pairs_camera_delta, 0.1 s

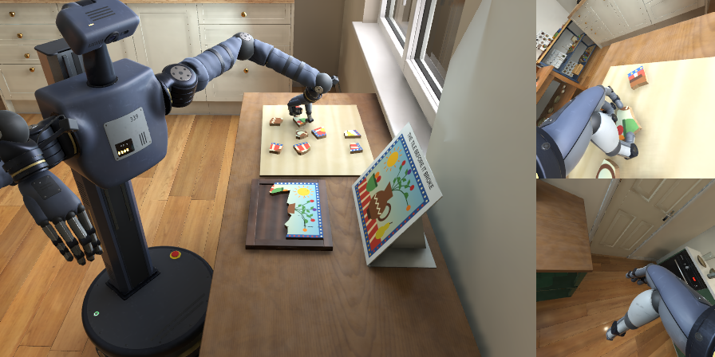R -357 108 814, 1 79 61, 77 39 -51, 96, tips 15 -12 123, 21 106 124, 4 106 125, -13 107 122, -28 104 102. L 129 -235 1734, 1 79 61, 71 42 -56, 32, tips 16 -15 109, 16 -79 109, 7 -44 66, -10 -40 58, -21 -39 53. Base. Camera 891, -1 -79 -61

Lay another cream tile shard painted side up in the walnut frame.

R: position x=+0 y=+0 z=+0 | L: position x=+0 y=-9 z=-8 rotation rx=+0.0 ry=+0.2 rz=+0.1 grip=-15 thumb thumb_x=+0 thumb_y=-7 thumb_z=-1 index index_x=+1 index_y=+7 index_z=-2 middle middle_x=+0 middle_y=+0 middle_z=-2 ring ring_x=+0 ring_y=-1 ring_z=-2 little little_x=+0 little_y=+0 little_z=-1
